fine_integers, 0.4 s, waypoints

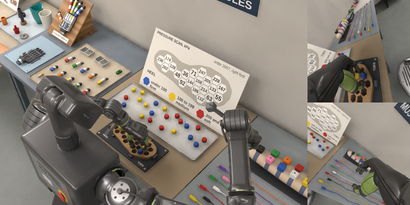R 424 -332 359, -18 3 -98, 98 -2 -18, 38, tips 15 21 124, 24 73 125, 6 73 125, -10 40 66, -21 39 59. L 365 97 54, -1 0 -100, -48 88 0, 19, tips 15 -23 124, 15 -71 126, 7 -43 74, -10 -41 66, -21 -39 60. Base. Camera -285 -708 1373, 48 51 -71, 70 -71 -4
42380,-33239,35920,-21370,-20863,1657,3770,1499,2067,12412,2374,7331,12523,629,7344,12542,-957,4003,6557,-2121,3881,5934,36524,9659,5424,7818,-30347,11,1856,1517,-2335,12406,1500,-7092,12575,652,-4292,7418,-988,-4070,6553,-2097,-3873,5979,0,0,0

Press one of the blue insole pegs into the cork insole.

42318,-33172,35961,-21377,-20869,1649,3761,1499,2081,12411,2347,7387,12503,620,7348,12511,-964,4032,6528,-2098,3889,5899,35587,11681,5126,7825,-30340,5,1879,1521,-2322,12399,1488,-7116,12520,648,-4308,7454,-995,-4076,6470,-2062,-3875,5993,0,-2,-2
